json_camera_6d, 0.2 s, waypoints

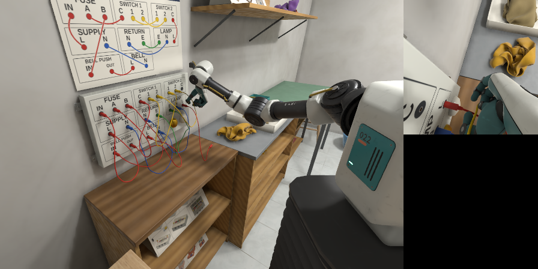R -61 -154 1072, -63 69 34, 58 14 80, 11, tips 18 29 107, 18 66 108, 7 44 72, -10 40 64, -22 40 57. Base. Camera 1404, 0 -88 -47
{"arm": {"position": [-0.061, -0.154, 1.072], "rotation": [-0.509, -0.706, 0.493, 0.583, 0.140, 0.801], "gripper": 0.011, "thumb": [0.018, 0.029, 0.107], "index": [0.018, 0.066, 0.108], "middle": [0.007, 0.044, 0.072], "ring": [-0.010, 0.040, 0.064], "little": [-0.022, 0.040, 0.057]}, "base": [0.000, 0.000, 0.000]}

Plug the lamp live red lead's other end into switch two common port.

{"arm": {"position": [-0.016, -0.164, 1.058], "rotation": [-0.580, -0.674, 0.458, 0.573, 0.062, 0.817], "gripper": 0.010, "thumb": [0.018, 0.029, 0.106], "index": [0.018, 0.066, 0.107], "middle": [0.007, 0.044, 0.074], "ring": [-0.010, 0.040, 0.065], "little": [-0.022, 0.040, 0.059]}, "base": [0.000, 0.000, 0.000]}
